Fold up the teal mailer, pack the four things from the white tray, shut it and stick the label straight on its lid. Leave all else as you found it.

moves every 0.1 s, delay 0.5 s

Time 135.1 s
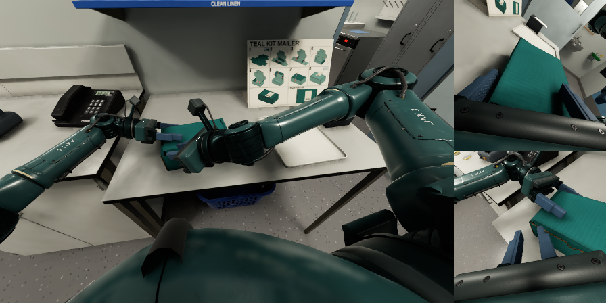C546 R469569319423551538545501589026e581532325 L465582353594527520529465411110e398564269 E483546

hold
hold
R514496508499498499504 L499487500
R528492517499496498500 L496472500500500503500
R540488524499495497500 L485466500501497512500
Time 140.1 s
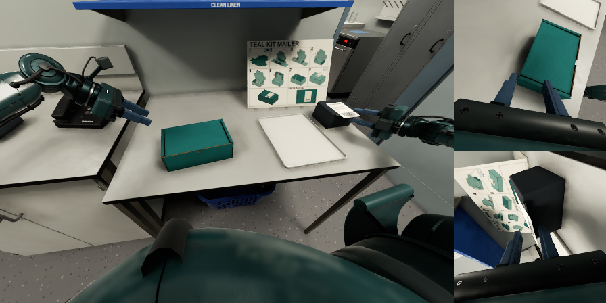C546 R628580382443523579505597476030e632540274 L443566352563571532545500411041e386538263 E483546

hold
R500500500500500500496
hold
R500500500500500500496
hold
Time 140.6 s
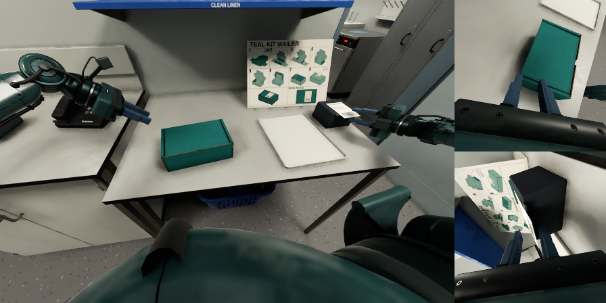C546 R628580383443523579505597476030e632539275 L443566352563571532545500411028e386538263 E483546

R500500500500500500496
hold
R500500500500500500496
hold
R500500500500500500497
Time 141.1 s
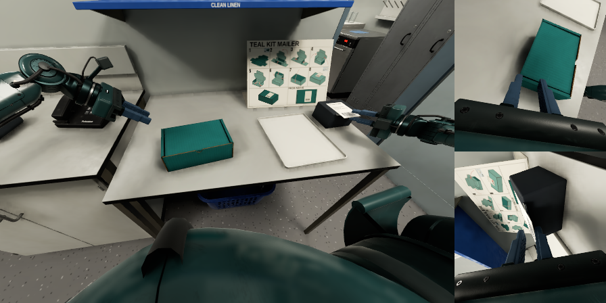C546 R628580383443523579506597476018e632539275 L443566352563571532545500411028e386538263 E483546

hold
R500500500500500500497
hold
R500500500
R500494499
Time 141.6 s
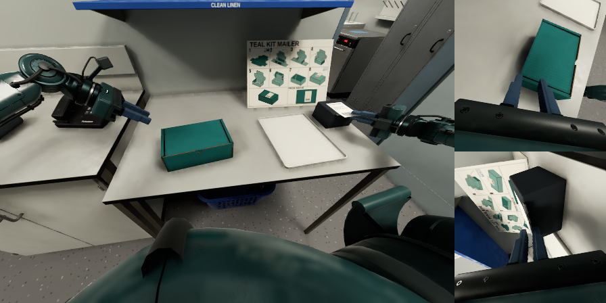C546 R628580383443523579506597476009e632539275 L443566352563571532545500411028e386538263 E483546

R500485498
R501476495500500500500e505502486
R501471493e504501482
R495468489
R487466487
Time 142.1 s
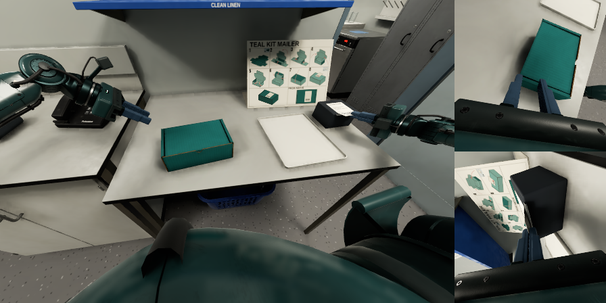C546 R628580383443523579506597476000e632539275 L443566352563571532545500411028e386538263 E483546

R470476488500499500500
R453489491500498500500
R443498494
R442500494500498501500
R442500494500498501500
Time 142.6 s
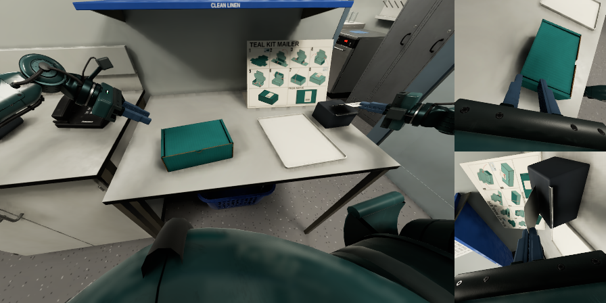C546 R626566379443523579506597475000e634541266 L443566352563571532545500411028e386538263 E483546

R443499494500498500500e500499500
R442499494500498500500
R442499494501498500500
R442501493500498500500
R446500494500498500500
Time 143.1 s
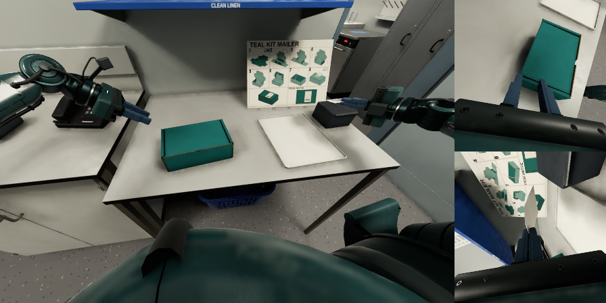C546 R601562375441524577506597475000e635542257 L443566352563571532545500411028e386538263 E483546

R460500495
R475499497500499501500
R484499498
R485499498500499500500
R485500497
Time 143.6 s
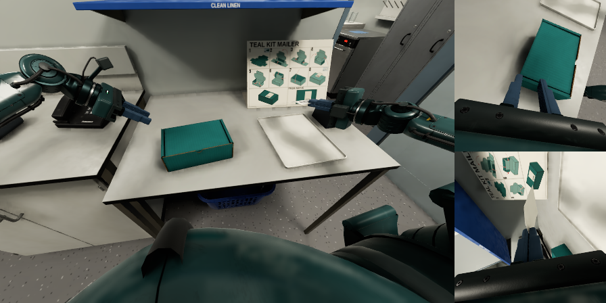C546 R571562371439524576507597475000e635538260 L443566352563571532545500411028e386538263 E483546

R485500497
R484500497500499500500
R482500497
R480500496
R479501496
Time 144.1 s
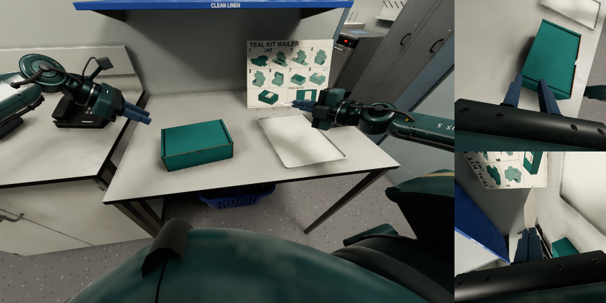C546 R559562369438523575507597475000e634534266 L443566352563571532545500411028e386538263 E483546

R479500496
R480500496
R477501494
R469501492
R461502489
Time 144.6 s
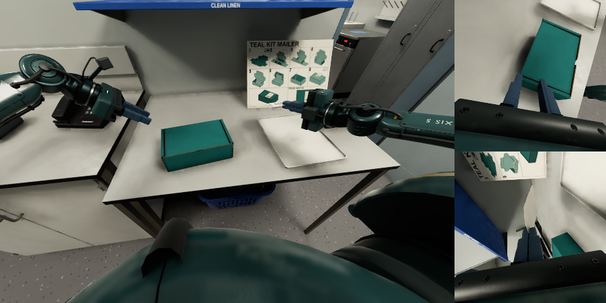C546 R550562367438523575506597475000e633529272 L443566352563571532545500411028e386538263 E483546

R455502487
R449502485
R445502483
R444502481
R445502480
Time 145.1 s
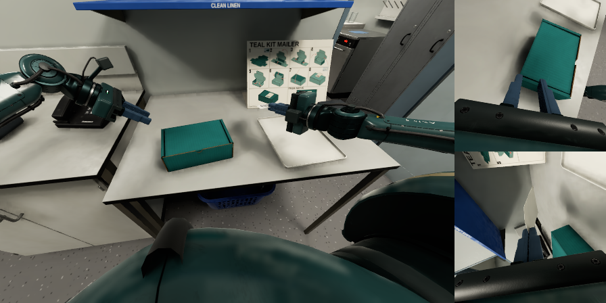C546 R537563364438523575506597475000e631534278 L443566352563571532545500411028e386538263 E483546

R446503480
R450503481
R454502481
R460502483
R466502486
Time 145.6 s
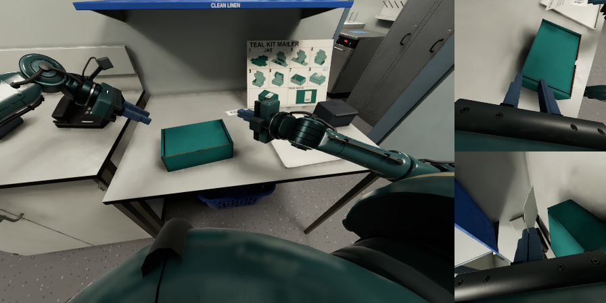C546 R510563355437523574506597476000e617566291 L443566352563571532545500411028e386538263 E483546

R477502490
R489501496
hold
hold
R501500500
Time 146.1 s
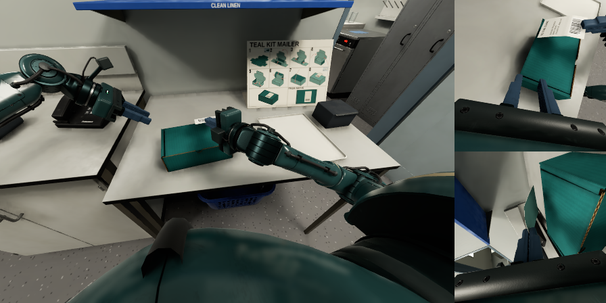C546 R486564346437523575506597476000e590584302 L443566352563571532545500411028e386538263 E483546

hold
hold
R501500500
hold
hold
hold
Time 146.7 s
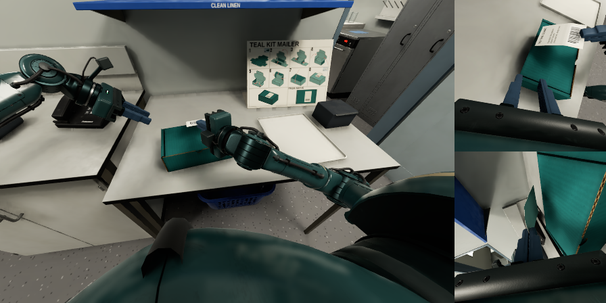C546 R482565344437523575506597476000e583587303 L443566352563571532545500411028e386538263 E483546

R500503499499499500500
R500508498499498501500
R500512499
R500515499500500501500 L503501500500501500500
R500514498 L518504503500503500500
R501511497 L536507506500505501500
